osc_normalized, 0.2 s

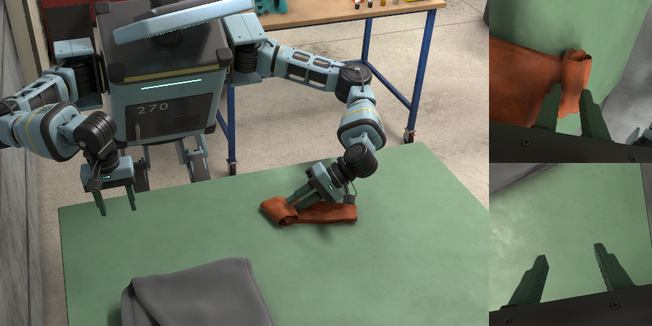R 574 -216 174, 2 11 -99, -15 -98 -11, 58. L 533 240 37, -10 -82 -57, -8 -56 82, 24. Base. Camera 1702 -267 1091, -77 24 -59, 30 95 0

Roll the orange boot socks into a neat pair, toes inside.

[0.000, 0.000, 0.000, 0.000, 0.000, 0.000, -0.06, 0.004, 0.022, 0.012, 0.031, 0.005, 0.000, 0.49, 0.000, 0.000, 0.000]
